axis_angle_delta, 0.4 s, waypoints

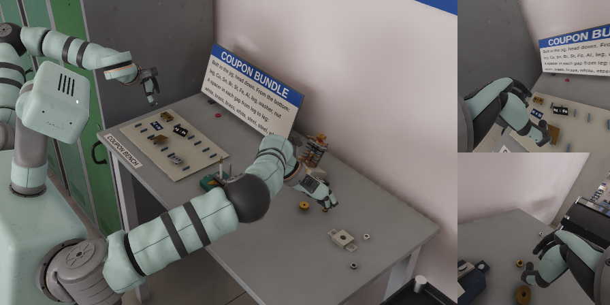R 726 -227 33, 42 8 -91, 18 -98 0, 11, tips 14 23 91, 14 56 92, 6 37 62. L 565 286 148, 30 -23 -93, -60 -80 1, 35, tips 13 -6 93, 12 -72 95, 5 -37 62. Base. Camera -45 -854 937, 48 63 -61, 80 -60 0

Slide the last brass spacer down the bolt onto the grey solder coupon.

right position: 0.0 0.0 0.0; thumb: 0.0 0.0 0.0; index: 0.0 0.0 0.0; middle: 0.0 0.0 0.0
left position: 0.1 2.9 0.6; rotation: 0.00 0.03 -1.00 3.0; gripper: 3.5; thumb: 0.1 -0.1 0.0; middle: 0.0 0.0 0.0
base: 0.0 0.0 0.0
